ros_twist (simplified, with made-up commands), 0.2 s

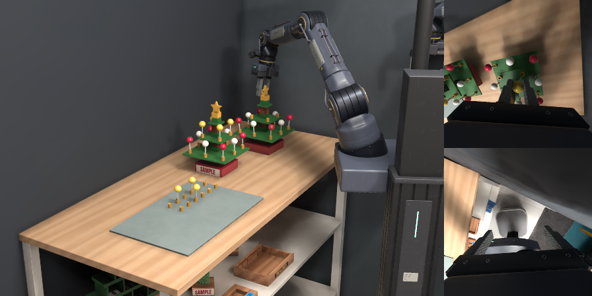R 358 -119 360, 0 0 -100, 0 -100 0, 110. L 515 502 222, -11 13 -99, 65 -74 -17, 23. Base. Camera -2098 464 962, 93 7 -35, 8 -100 0

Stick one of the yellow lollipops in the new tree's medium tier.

right_twist: {linear: {x: 0.000, y: 0.000, z: 0.000}, angular: {x: 0.00, y: 0.00, z: 0.00}}
right_gripper: {position: 0.110}
left_twist: {linear: {x: 0.000, y: -0.002, z: -0.058}, angular: {x: 0.00, y: 0.01, z: -0.01}}
left_gripper: {position: 0.022}
cmd_vel: {linear: {x: 0.000, y: 0.000}, angular: {z: 0.00}}
